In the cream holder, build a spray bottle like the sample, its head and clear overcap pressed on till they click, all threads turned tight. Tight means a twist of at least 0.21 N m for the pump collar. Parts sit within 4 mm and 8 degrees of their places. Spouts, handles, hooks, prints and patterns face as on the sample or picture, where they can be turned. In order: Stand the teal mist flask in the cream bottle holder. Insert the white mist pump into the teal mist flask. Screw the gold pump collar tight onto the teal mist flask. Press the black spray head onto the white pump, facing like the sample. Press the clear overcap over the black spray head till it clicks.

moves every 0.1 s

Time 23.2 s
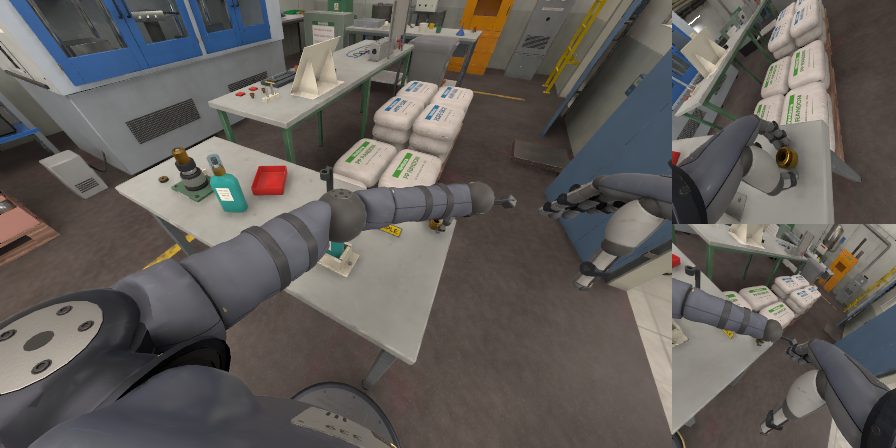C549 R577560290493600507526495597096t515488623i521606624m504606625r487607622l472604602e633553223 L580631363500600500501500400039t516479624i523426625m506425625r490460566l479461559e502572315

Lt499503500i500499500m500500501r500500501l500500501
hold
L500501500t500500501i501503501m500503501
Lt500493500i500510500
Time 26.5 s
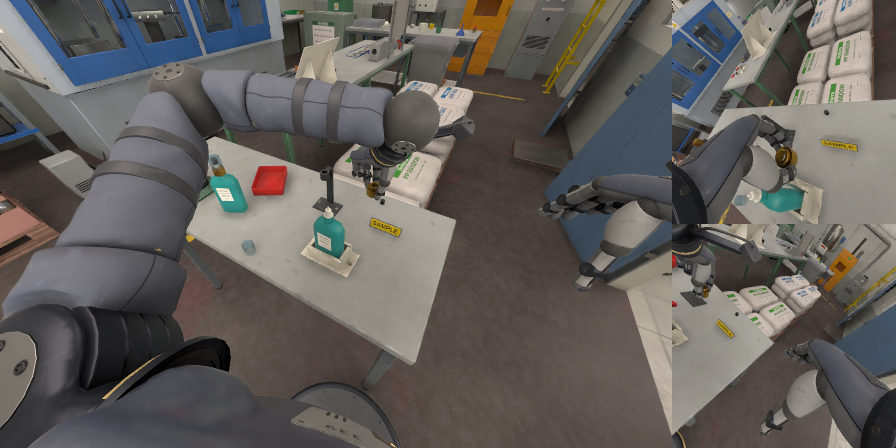C549 R577561290493600507526495597096t515488623i521606624m504606625r487607622l472604602e633553223 L520580343501600501520501402024t515472624i524434625m506433625r490457556l478458551e446529333

L451496483499496501500e458473485
L457500485499497501500e463483486
L465502488499497501500e469492489
L475502491t503471489i498516495m500513495
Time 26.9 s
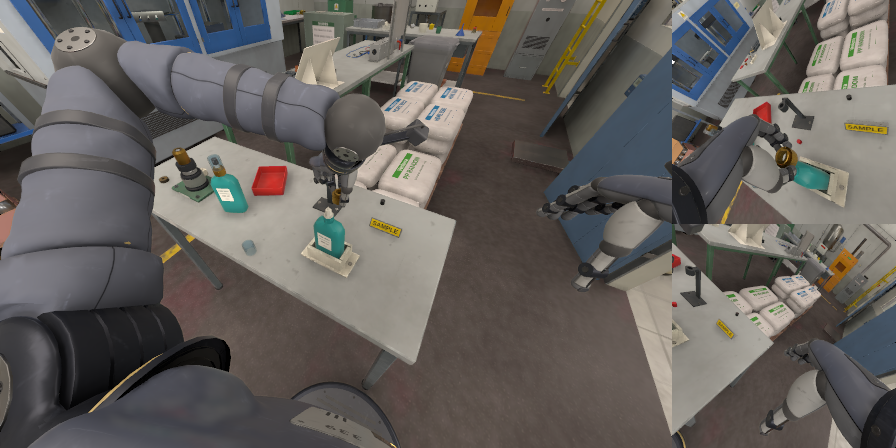C549 R577561290493600507526495597096t515488623i521606624m504606625r487607622l472604602e633553223 L502580337500600500525500403024t515472624i523434625m506433625r490457556l478458551e429522328

L484501494500499500500
L491501497
L495500499t503472490i498515495
hold
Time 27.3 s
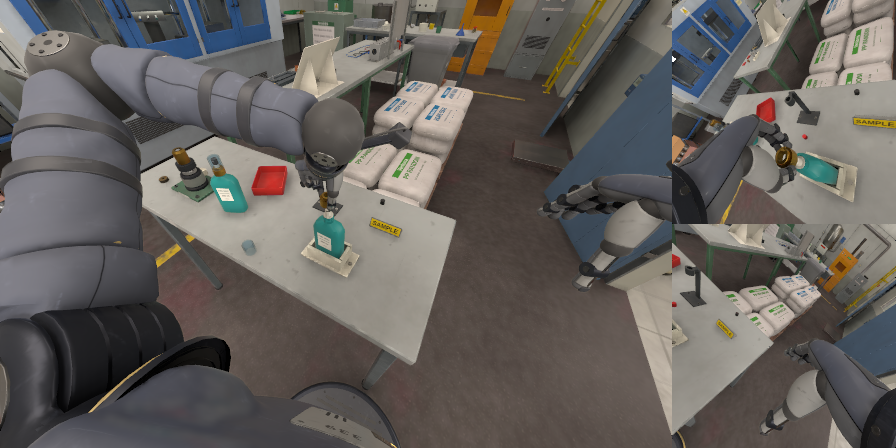C549 R577561290493600507526495597096t515488623i521606624m504606625r487607622l472604602e633553223 L496580336500600501526500403024t515472624i524434625m506433625r490457556l478458551e424522326

hold
hold
L502506500
L503513500
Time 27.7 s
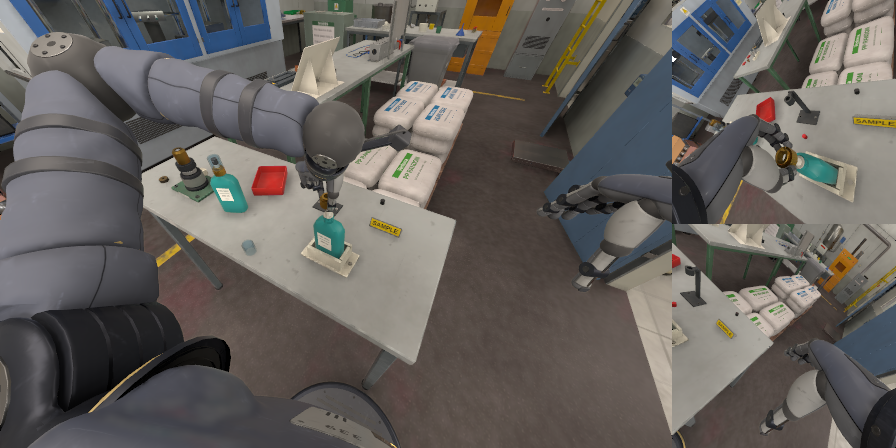C549 R577561290493600507526495597096t515488623i521606624m504606625r487607622l472604602e633553223 L497582336500600500526500404024t515472624i524435625m506433625r490457556l478458551e425523327

L502516500
L501516500
L500514500
L499513500
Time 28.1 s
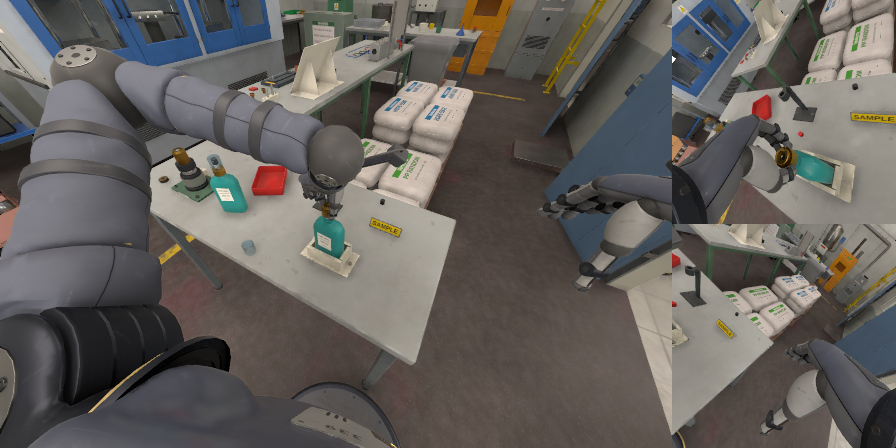C549 R577561290493600507526495597096t515488623i521606624m504606625r487607622l472604602e633553223 L497588336500600500526500403024t515472624i524435625m506433625r490457556l478458551e426526328

L500510500
L500508500
L500504500
L500501500
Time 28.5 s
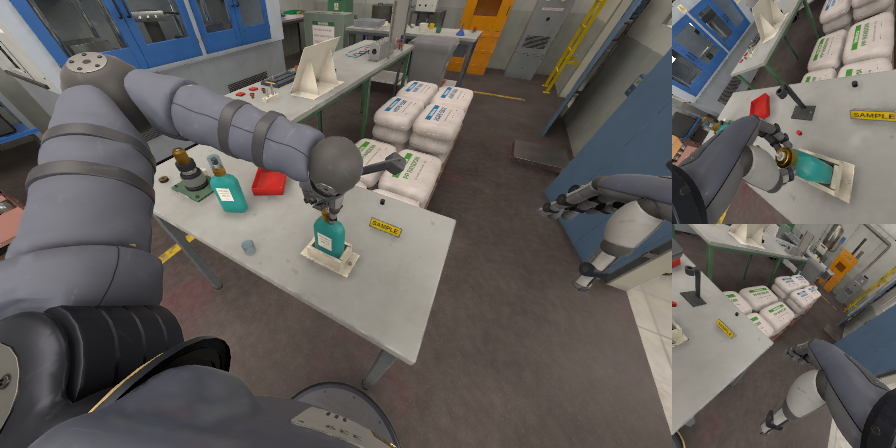C549 R577561290493600507526495597096t515488623i521606624m504606625r487607622l472604602e633553223 L497591336500600500526500403024t515472624i524435625m506433625r490457556l478458551e427528329

hold
hold
L500500499499523500500e477502492
L500500499499545500500
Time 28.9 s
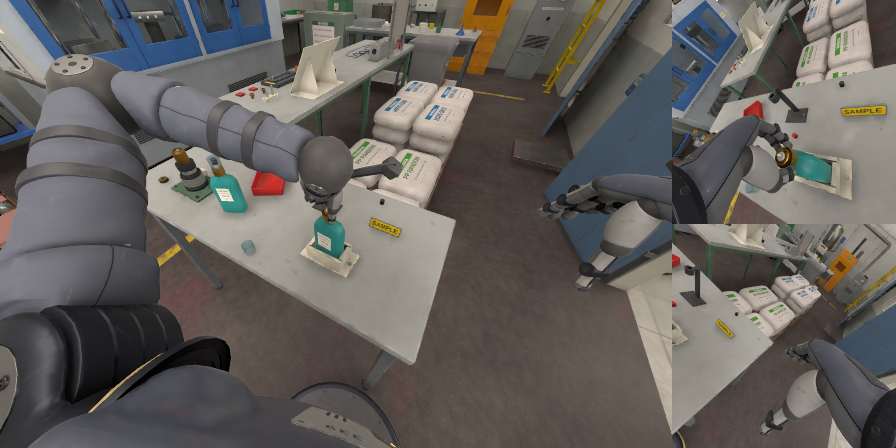C549 R577561290493600507526495597096t515488623i521606624m504606625r487607622l472604602e632553223 L497591336500600499504499400024t515472624i524435625m506433625r490457556l478458551e422528328

L497500498500553500500
L497500499501554500500e446521474
L498500499501551500500e455515473
L500500499500547500500
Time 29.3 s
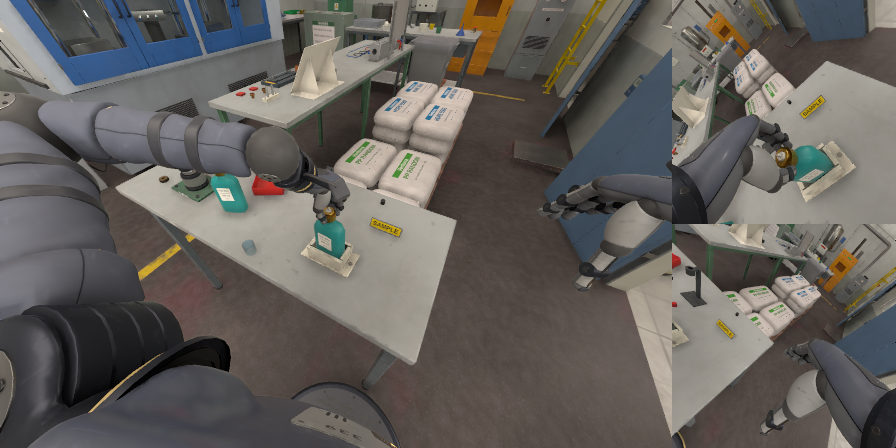C549 R577560290493600507526495597096t515488623i521606624m504606625r487607622l472604602e633553223 L497591335499600500434500425024t515472624i524435625m506433625r490457556l478458551e402535318

L500500500500544499500
L499500500500542499500
L498500501500540500500
L499500501500540500500e502500502
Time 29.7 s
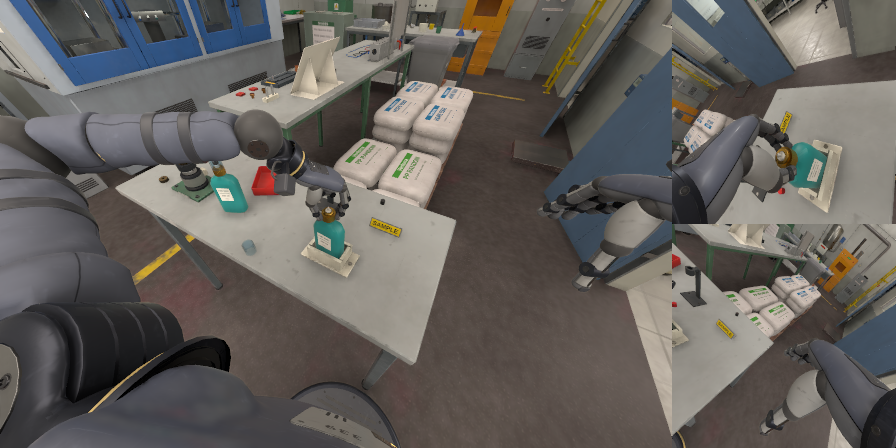C549 R577560290493600507526495597096t515488623i521606624m504606625r487607622l472604602e633553223 L496591335500600500403500477024t515472624i524435625m506433625r490457556l478458551e395540314

L500500501500541500500
L500500500500542500500
L499501500500546500500e520503517
L499500501500550500500
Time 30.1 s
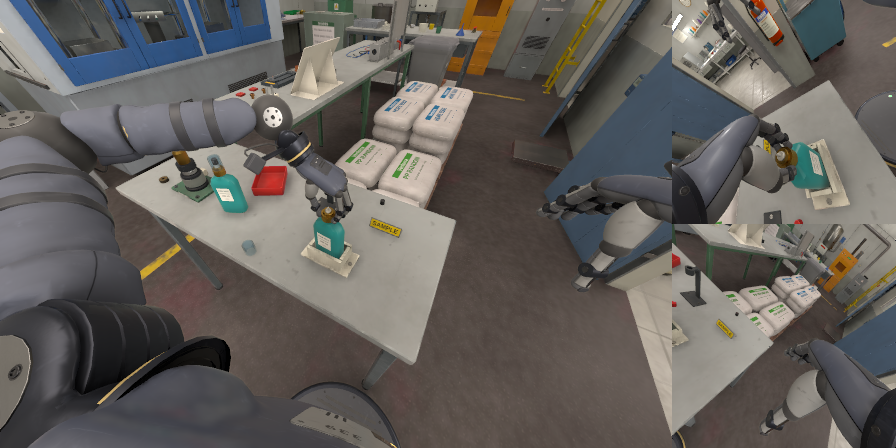C549 R577561290493600507526495597096t515488623i521606624m504606625r487607622l472604602e633553223 L496592336500600501409500541024t515472624i524435625m506433625r490457556l478458551e400541319

L500500501500553500500e537499525
L501500501500555500500
L501500501500556501500
L500501500500556501500e548499521
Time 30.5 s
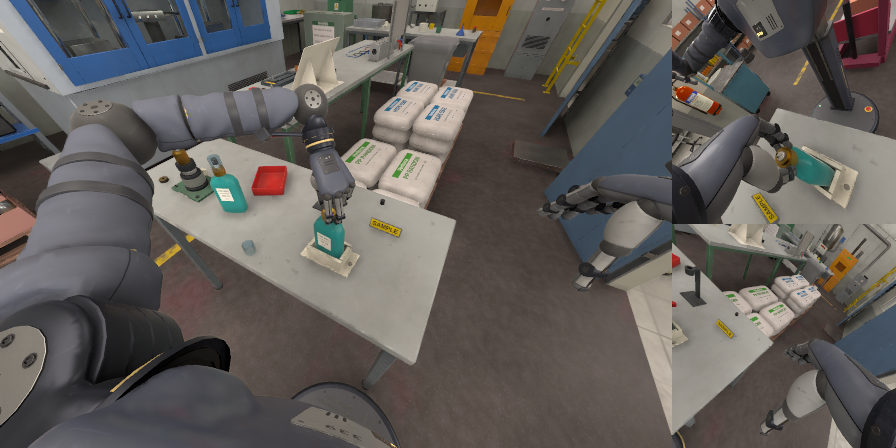C549 R577561290493600507526495596096t515488623i521606624m504606625r487607622l472604602e633553223 L496592336500600500467500595024t515472624i524435625m506433625r490457556l478458551e418541329

L500501500500556500500
L500500501501556500500e543496512
L501500501501556501500e541486507
L502500501501555501500e539470501
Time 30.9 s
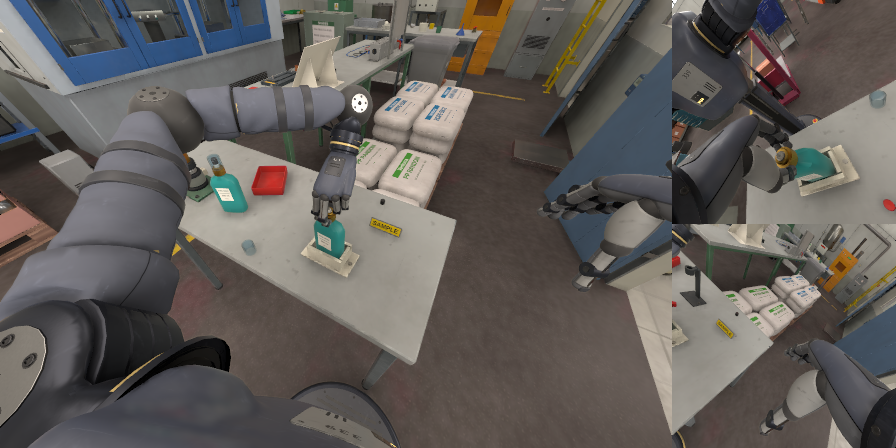C549 R577561290493600507526495597096t515488623i521606624m504606625r487607622l472604602e633553223 L497591336501600499548500588024t515472624i524435625m506433625r490457556l478458551e436539334

L501500500501555501500e533466497
L500500500501554500500e525469494
L500500500501537500500
L500500500501515500500
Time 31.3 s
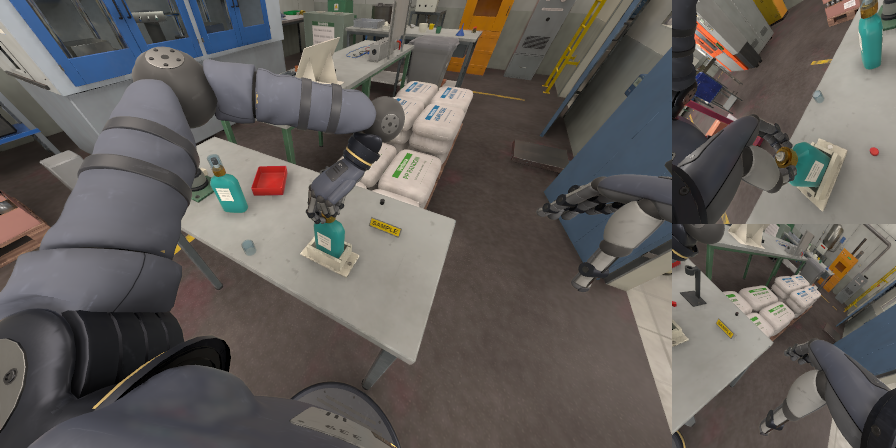C548 R577561290493600507526495597096t515488623i521606624m504606625r487607622l472604602e633553223 L497592337500600500590500543024t515472624i524435625m506433625r490457556l478458551e446527332

L499500501500503500500
hold
L500500500500500500500t503475492i497513496m500511496
Lt501489497i499506498m500505498
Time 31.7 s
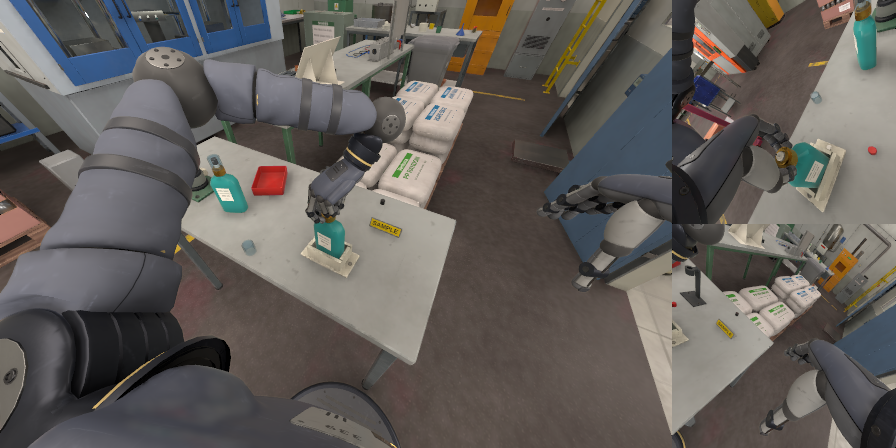C549 R577561290493600507526495597096t515488623i521606624m504606625r487607622l472604602e633553223 L497592337500600500591500542024t515473624i524434625m506433625r490457556l478458551e447527332

L500499499t500501500i500499500m500499500e501496499
Lt500501500i500498500m500498500
L500499500t500502500i500497500m500497500
Lt500503500i500497500m500496500
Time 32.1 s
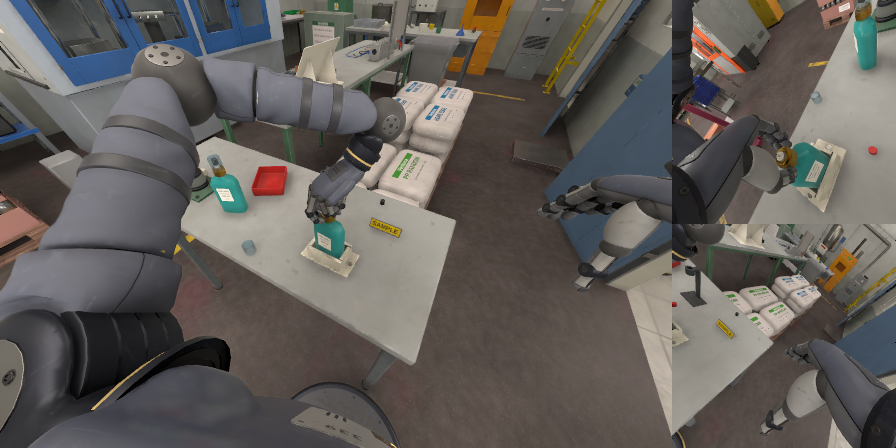C549 R577561290493600507526495597096t515488623i521606624m504606625r487607622l472604602e633553223 L497592336500600500591500542030t515475624i524431625m506430625r490457556l478458551e447526332

Lt500509500i500492500m500492500r500501502l500501501
Lt500507500m500495500r500502506l501502505
Li500496500r500501504l500501503
L500501500500484500500t500501500m501500500r500503504l501501505
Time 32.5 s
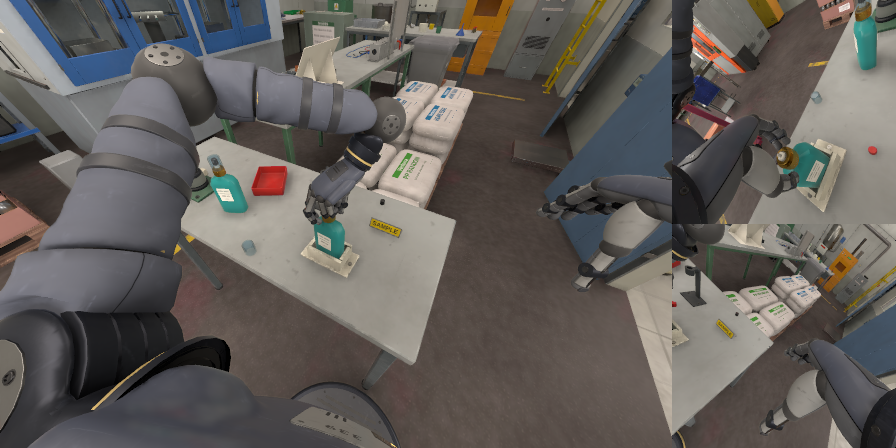C549 R577561290493600507526495597096t515488623i521606624m504606625r487607622l472604602e633553223 L497591336500600500590500544043t515482624i524424625m506424625r490459561l478460555e447526332

L499501500500461500500r500502504l501501504e490505501
L499502500500448500500
L499502500500445500500i499500500l500500502e474504498
L499501499500445499500r500499502
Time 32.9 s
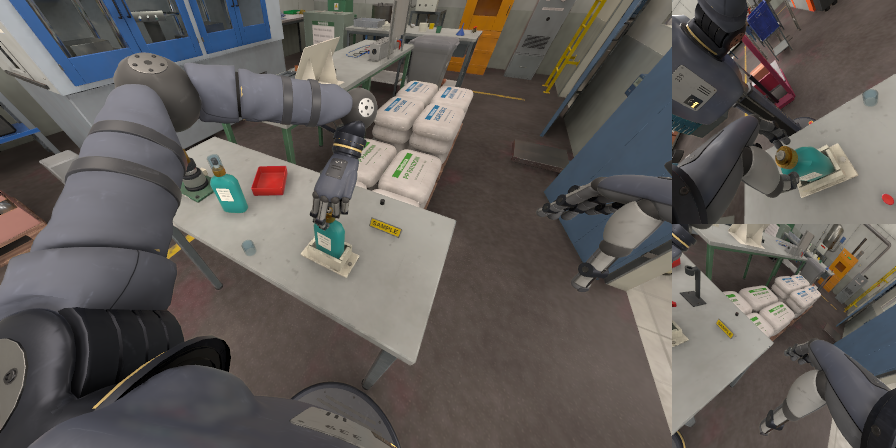C549 R577561290493600507526495597096t515488623i521606624m504606625r487607622l472604602e633553223 L497592336500600500544500590043t515483624i524424625m507424625r490461564l479461559e440528332

L499500499500445499500l500500501e461501492
L499500499500445499500e455508490
L499499500500445500500
L499499500500445499500
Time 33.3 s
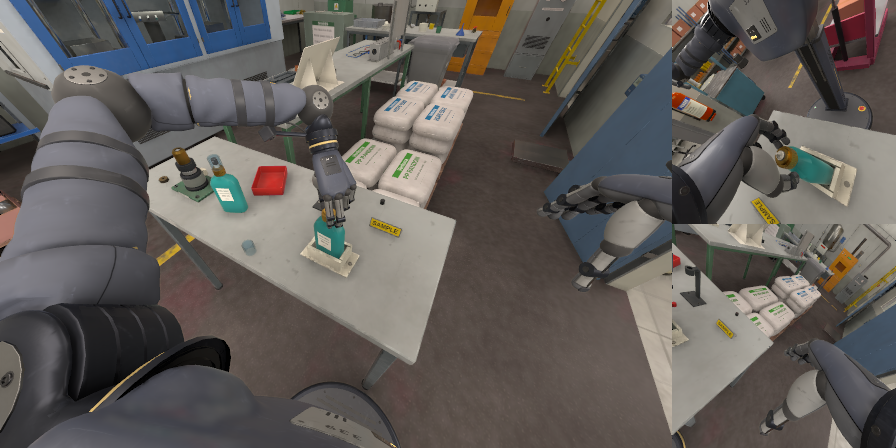C549 R577561290493600507526495597096t515488623i521606624m504606625r487607622l472604602e633553223 L496592336499600500464499593043t515483624i523424625m507424625r490460566l479461559e422531328

L499499499500445499500
L499500499500446499500
L499500499500447500500
L500499498500451500500
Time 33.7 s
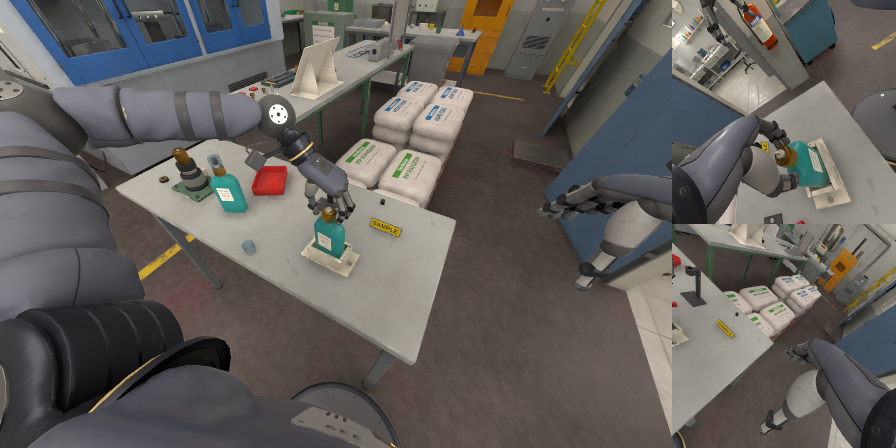C549 R577561290493600507526495597096t515488623i521606624m504606625r487607622l472604602e633553223 L496592337499600500407499538043t515483624i523424625m507424625r490460566l479461559e403533319

L501499498500457499500
L501499499500461499500e486488484
L500500499500463500500
L500500499500465500500e496494494
